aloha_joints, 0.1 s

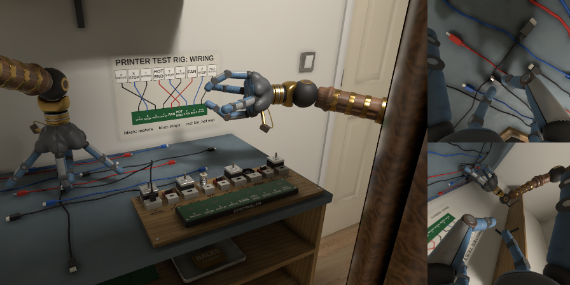R joints 85 39 -112 115 116 -34 -79, 584 -8 253, 33 94 0, 0 0 100, 24, tips 0 -22 179, 146 0 158, 0 22 179, -143 0 160. L joints 55 71 -107 82 73 -71 -158, 701 390 16, -1 0 -100, 98 -18 -1, 23, tips 0 21 179, 146 0 158, 0 -21 179, -143 0 160. Torso joints 484. Base. Camera -176 386 451, 82 -44 -37, -47 -88 1
[0.967, 1.247, -1.872, 1.437, 1.274, -1.245, -2.758, 0.12, 0.000, 0.021, 0.179, 0.146, 0.000, 0.158, 0.000, -0.021, 0.179, -0.143, 0.000, 0.160, 1.489, 0.672, -1.957, 2.005, 2.021, -0.598, -1.370, 0.12, 0.000, -0.022, 0.179, 0.146, 0.000, 0.158, 0.000, 0.022, 0.179, -0.143, 0.000, 0.160, 0.484, 0.000, 0.000, 0.000]

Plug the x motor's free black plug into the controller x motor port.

[0.964, 1.239, -1.881, 1.426, 1.266, -1.231, -2.760, 0.12, 0.000, 0.021, 0.179, 0.146, 0.000, 0.158, 0.000, -0.021, 0.179, -0.147, 0.000, 0.157, 1.490, 0.672, -1.957, 2.005, 2.021, -0.599, -1.372, 0.12, 0.000, -0.022, 0.179, 0.145, 0.000, 0.158, 0.000, 0.022, 0.178, -0.147, 0.000, 0.157, 0.484, 0.000, 0.000, 0.000]
